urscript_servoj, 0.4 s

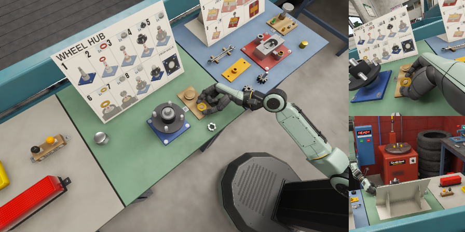R joints 21 -6 110 34 -51 28, 609 -38 26, 49 64 -60, 79 -61 -1, 17, tips 19 31 148, 20 81 150, 8 52 85, -13 49 75. Torso joints 649. Camera 555 319 709, 18 -35 -92, -87 -49 1
servoj([0.3607, -0.1084, 1.9144, 0.5947, -0.8895, 0.4869])
rq_move(218)
set_thumb([0.019, 0.031, 0.148])
set_index([0.020, 0.081, 0.150])
set_middle([0.008, 0.052, 0.085])
set_ring([-0.013, 0.049, 0.075])
set_torso([0.649])

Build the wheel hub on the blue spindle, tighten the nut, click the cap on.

servoj([0.3365, -0.0873, 1.9971, 0.5329, -0.9665, 0.5751])
rq_move(250)
set_thumb([0.021, 0.045, 0.145])
set_index([0.022, 0.067, 0.146])
set_middle([0.008, 0.052, 0.080])
set_ring([-0.013, 0.049, 0.071])
